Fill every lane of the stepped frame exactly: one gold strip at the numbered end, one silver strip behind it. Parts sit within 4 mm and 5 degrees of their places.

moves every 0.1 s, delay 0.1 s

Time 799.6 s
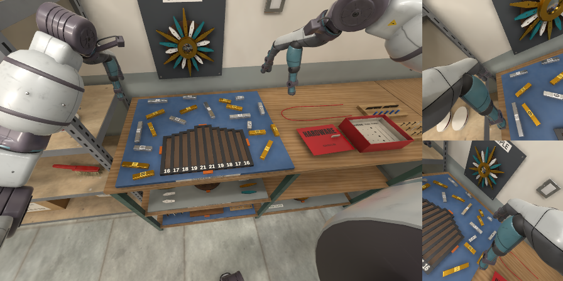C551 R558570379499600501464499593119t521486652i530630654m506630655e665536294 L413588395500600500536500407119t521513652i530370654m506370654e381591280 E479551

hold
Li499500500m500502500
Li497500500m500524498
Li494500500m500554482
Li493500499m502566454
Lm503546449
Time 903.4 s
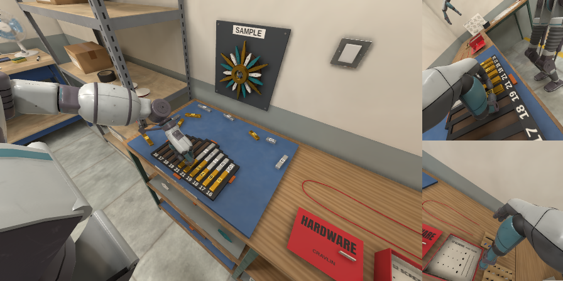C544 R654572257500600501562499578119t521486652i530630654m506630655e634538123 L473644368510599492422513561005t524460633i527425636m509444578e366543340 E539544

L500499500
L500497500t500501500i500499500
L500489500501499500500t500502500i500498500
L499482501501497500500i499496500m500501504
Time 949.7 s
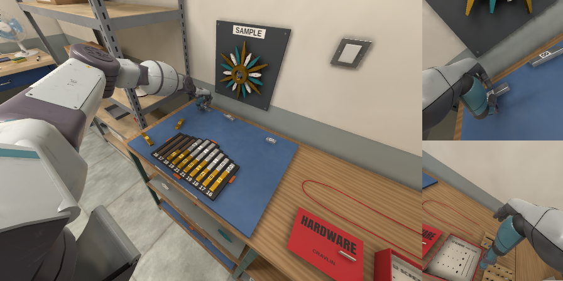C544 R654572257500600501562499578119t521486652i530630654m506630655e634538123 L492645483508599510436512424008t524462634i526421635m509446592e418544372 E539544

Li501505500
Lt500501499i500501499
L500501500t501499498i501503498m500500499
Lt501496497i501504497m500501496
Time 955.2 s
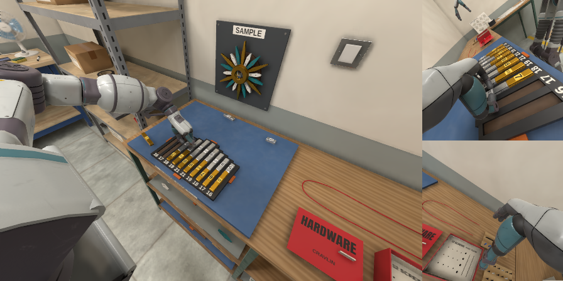C544 R654572257500600501562499578119t521486652i530630654m506630655e634537123 L471644396512599491421515559006t524460633i527425635m509444579e377545350 E539544

L499482503501498500500i499497500m500501506
L496478511503495501500m500500507
L493478522505493503500m500500507
L488486534507491504500m500500507
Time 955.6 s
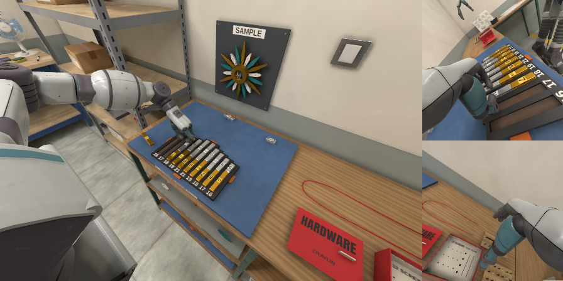C544 R654572257500600501562499578119t521486652i530630654m506630655e634537123 L470637399512599494418513556008t524462633i526422635m509445585e374544348 E539544

L486495541507490504500m500501506
L485500546507489504500m500500505
L485500547507489504500
L485500546507490505500
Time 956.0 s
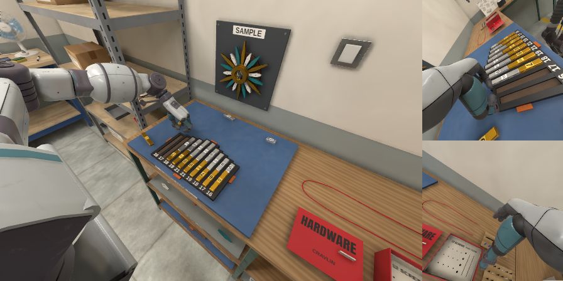C544 R654572257500600501562499578119t521486652i530630654m506630655e634538123 L465634416506600504411503545009t524462633i526421635m509446592e374543347 E539544

L485501545507490505500
L487507542507489506500e511498509
L488513538506489506500
L491516528506492505500
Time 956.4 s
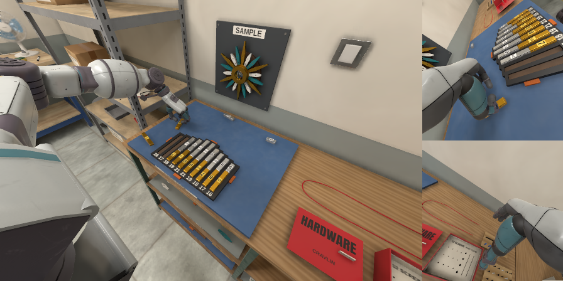C544 R654572258501600501562499578119t521486652i530630654m506630655e634538123 L458636434498599513405494531009t524462633i526421635m509445593e378543351 E539544

L495516517504494504500
L497510507
hold
L500500500501500500500
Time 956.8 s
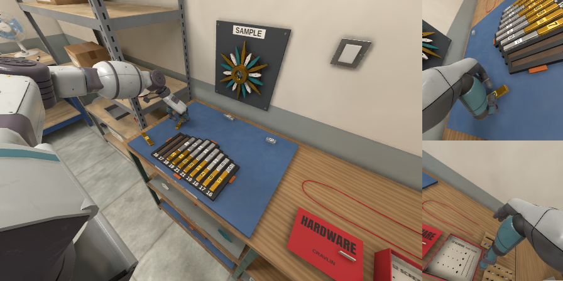C544 R654572257500600501562499578119t521486652i530630654m506630655e634537122 L456641440492598517404488524009t524462633i526421635m509445593e381544353 E539544

hold
hold
hold
L500506500
L500512500
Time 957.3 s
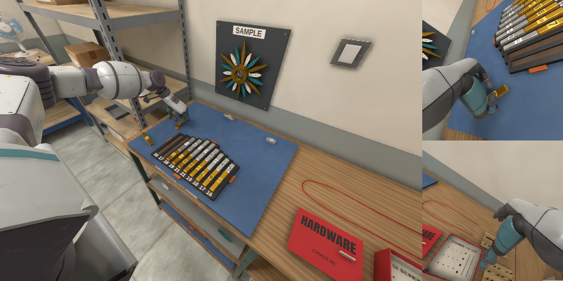C544 R654572258500600501562499578119t521486652i530630654m506630655e634537123 L456641440492598517404488524009t524462633i526421635m509445593e381544353 E539544

L500515500
L501512500t500499500i500502500
L500508500t501495500i501505500
Li501505500
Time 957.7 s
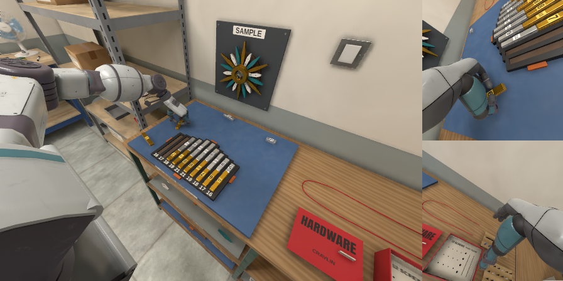C544 R654572258500600501562499578119t521486652i530630654m506630655e634537123 L456646440492598517404488524008t524462633i526422635m509445593e382545354 E539544

Lt500496500i501505500
L500501499t500500499i500501499
Lt500498498i500503497m500501498
L500501500t501496498i501505497m500501496
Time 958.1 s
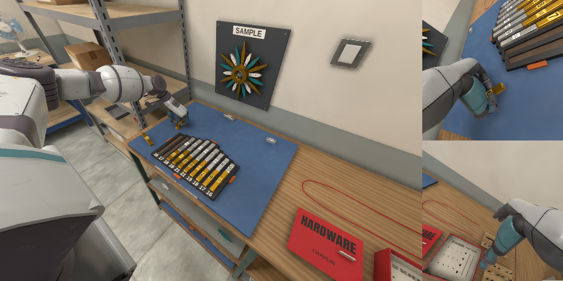C544 R654572258500600501562499578119t521486652i530630654m506630655e634537123 L456647440492598517404488524004t524460634i527425636m509445593e383546354 E539544

Lt501495498
L500495500m500500496
L499487498500501500500t501494498i501506498m500500496
L499479491500503499500m500500496
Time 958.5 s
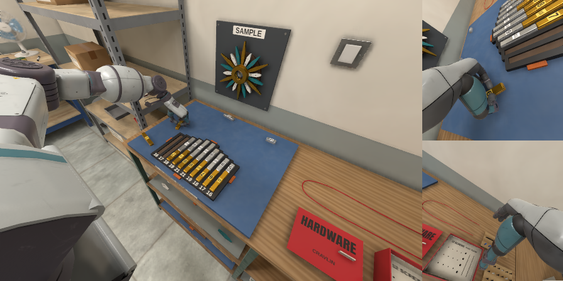C544 R654572258500600501562499578119t521486652i530630654m506630655e634537123 L456646440492598517404488524004t524460633i527425635m509446588e382546354 E539544

L498475478500506498500m500500496
L497477464499508497500
L495482451499509497500m500500496
L495489444498510497500
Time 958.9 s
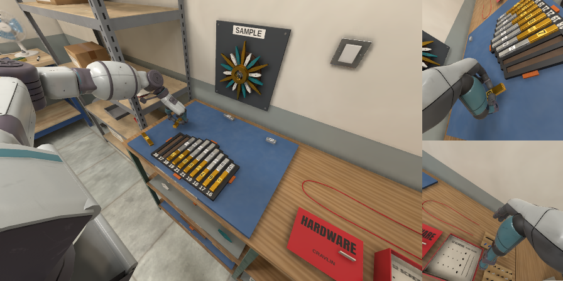C544 R654572258500600501562499578119t521486652i530630654m506630655e634537122 L456638432496598518405490530004t524460633i527425636m509446583e375543348 E539544

L495495442498510497500
L495499442497510497500m500499498
L495500442497510497500e477498472
L496504444497511497500e480499475
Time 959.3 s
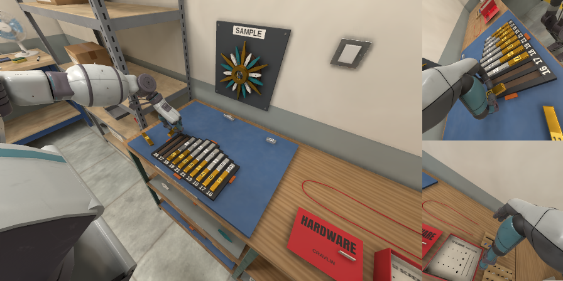C544 R654572258500600501562499578119t521486652i530630654m506630655e634538123 L454635410502599517410494543004t524460633i527425636m509446580e363541337 E539544

L496510448497511497500e484500480
L497513459498509498500e490500487
Re500497499 L497515473498507498500e495501494
L499513486498505499500e499501500
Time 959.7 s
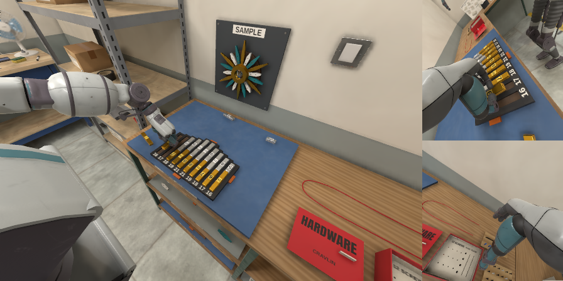C544 R653571257500600501562499578119t521486652i530630654m506630655e634538123 L452636389507599514417498555005t524460633i527425636m509445579e356540328 E539544

L500506495e501500502
Le501501501
hold
hold
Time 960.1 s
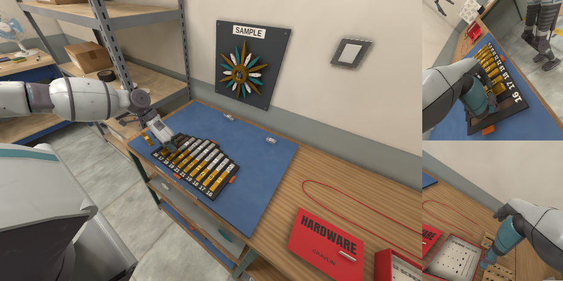C544 R654572257500600501562499578119t521486652i530630654m506630655e634537122 L452640385508599512419500559005t524460633i527425636m509445579e356541327 E539544

hold
hold
hold
hold
L500503500
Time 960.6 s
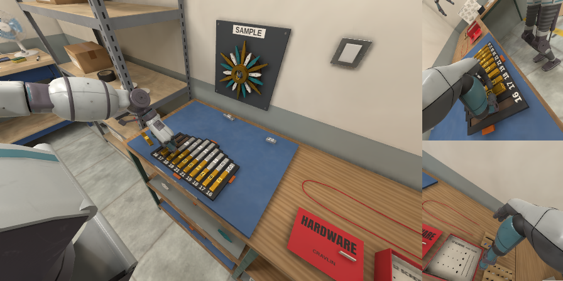C544 R654571257500600501562499578119t521486652i530630654m506630655e634538122 L452640385508599512419500559005t524460633i527425636m509445579e356540327 E539544

L500506500
L500507500
L500506501499500499500
L499504501497500495500
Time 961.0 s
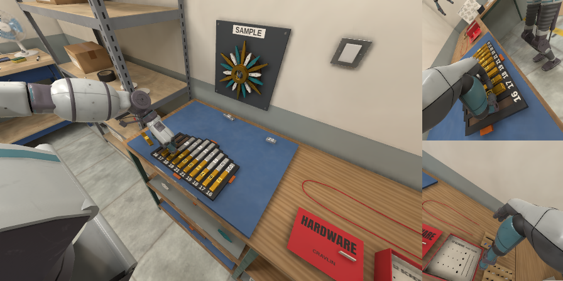C544 R654571257500600501562499578119t521486652i530630654m506630655e634538122 L452642385508599512419500559005t524460633i527425636m509445579e356541328 E539544

L498503501494500492500
L498502501494500492500
L499502502
hold
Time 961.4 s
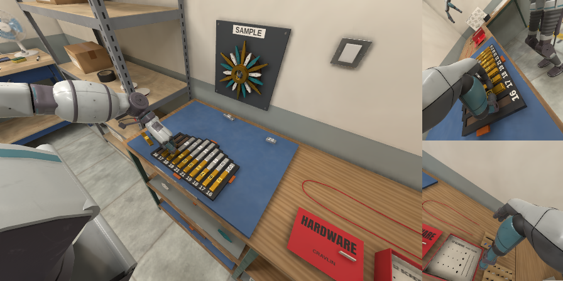C544 R654571257500600501562499578119t521486652i530630654m506630655e634538122 L452643386518598505420511558005t524460633i527425636m509445579e357541329 E539544

L500500500500500500500
hold
hold
hold
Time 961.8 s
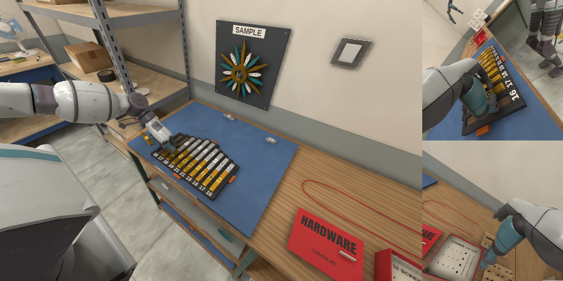C544 R654571257500600501562499578119t521486652i530630654m506630655e634538123 L452643386518598505420512558005t524460633i527425636m509445579e357541330 E539544

L500497500
L500494500501500501500
L501491499504500505500
L502491498507500509500
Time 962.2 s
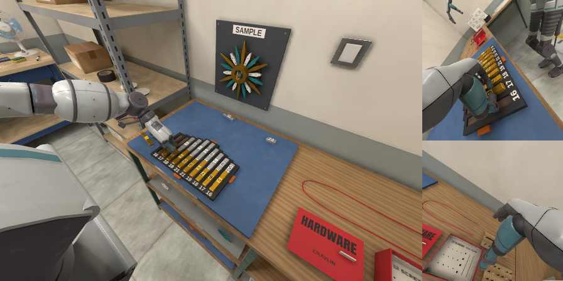C544 R654571257500600501562499578119t521486652i530630654m506630655e634538122 L452642386517598506419510558005t524460633i527425636m509445579e357541329 E539544

L502494498506500507500
hold
hold
hold
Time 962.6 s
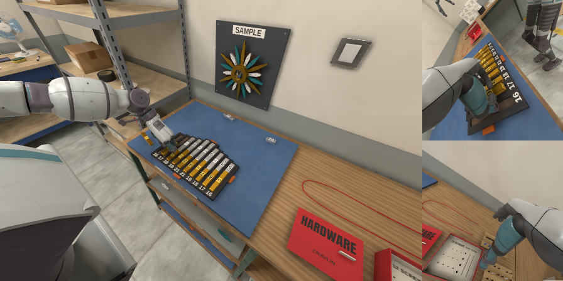C544 R654571257500600501562499578119t521486652i530630654m506630655e634537123 L452640386509599512419500559005t524460633i527425636m509445579e356540328 E539544

hold
hold
hold
L500502500
L500506500
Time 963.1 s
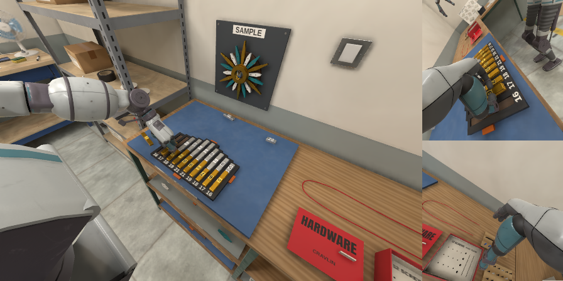C544 R654571257500600501562499578119t521486652i530630654m506630655e634538123 L452640386509599512419501559005t524460633i527425636m509445579e356540327 E539544

L500507500
L499505500
L499503501497499497500
L498502502495499494500
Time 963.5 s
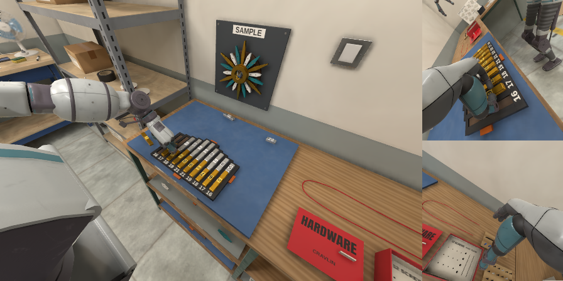C544 R654571257500600501562499578119t521486652i530630654m506630655e634538122 L452642385509599512419501559005t524460633i527425636m509445579e356540328 E539544

L499502502496500494500
L499502501
L500501500499500499500
hold
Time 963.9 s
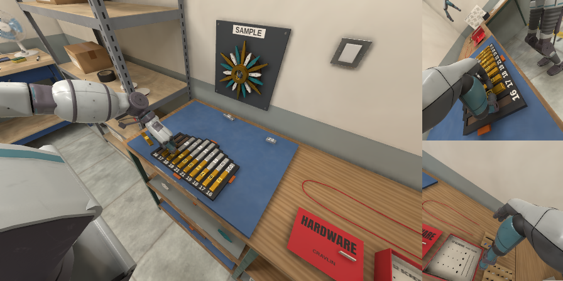C544 R654571257500600501562499578119t521486652i530630654m506630655e634538122 L452643386516599507419509558005t524460633i527425636m509445579e357541329 E539544

hold
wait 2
L500497500
L500494500501500501500
L501492499503501504500
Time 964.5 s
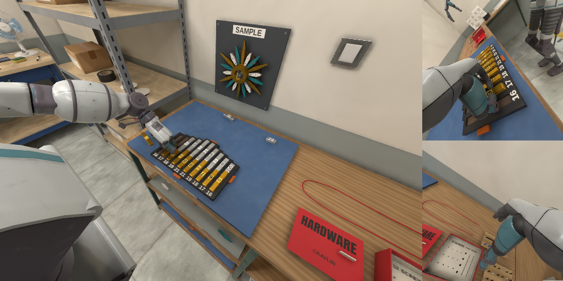C544 R654571257500600501562499578119t521486652i530630654m506630655e634538122 L452643386516599506419509558005t524460633i527425636m509445579e357541329 E539544

L502492499505501507500
L501494499504500506500
L500498500502500503500
L500500500
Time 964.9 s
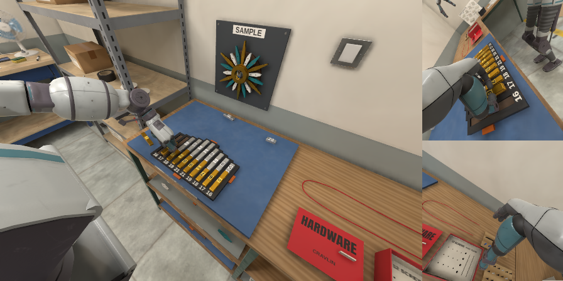C544 R654571257500600501562499578119t521486652i530630654m506630655e634537123 L452640386509599511419501559005t524460633i527425636m509445579e356540328 E539544

hold
hold
hold
hold
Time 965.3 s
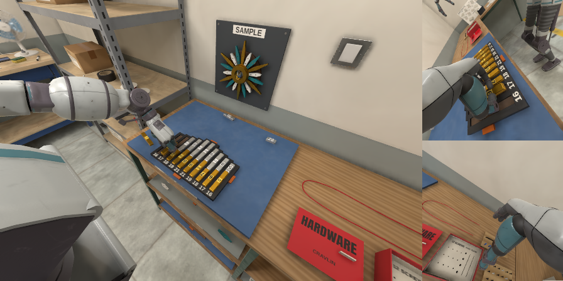C544 R654571257500600501562499578119t521486652i530630654m506630655e634538122 L452640386509599512419500559005t524460633i527425636m509445579e356540328 E539544

L500503500
L500506500500499500500
L500507500
L499505500
L499503500498500497500
